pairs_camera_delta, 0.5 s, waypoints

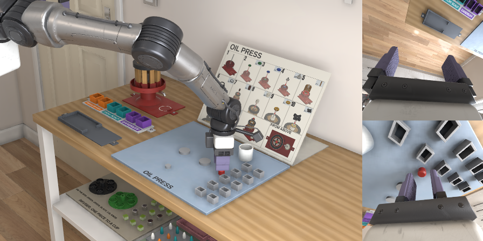R 117 122 1558, -1 90 44, 5 44 -90, 33. L -423 -361 1771, -1 90 44, 83 25 -50, 94. Base. Camera 837, 1 -90 -44

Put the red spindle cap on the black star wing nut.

R: position x=+1 y=+20 z=+11 rotation rx=+0.1 ry=+0.0 rz=-0.2 | base forward=+0 left=+0 turn_left=+0.0
